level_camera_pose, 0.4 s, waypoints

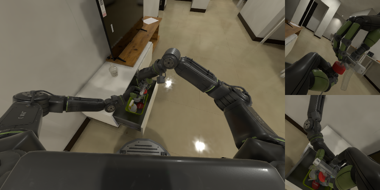R 9 430 352, 0 100 0, -96 0 28, 16, tips 15 29 125, 21 60 126, 4 60 125, -13 58 122, -27 58 109. L 15 498 349, 97 24 -6, -12 22 -97, 0, tips 15 -43 123, 21 -51 126, 5 -50 124, -12 -49 122, -27 -49 109. Base. Camera 1139, 0 82 57, 100 0 0
R502608338500600500404500528016t500500500i500500500m500500500r500500500l500500500 L504624337597524494488522403000t500500500i500500500m500500500r500500500l500500500 B500500500

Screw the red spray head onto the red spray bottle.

R502608338500600500404500528000t502527491i499485495m501495498r501495498l500497500 Lt502484493i499512495m500503498r500501499
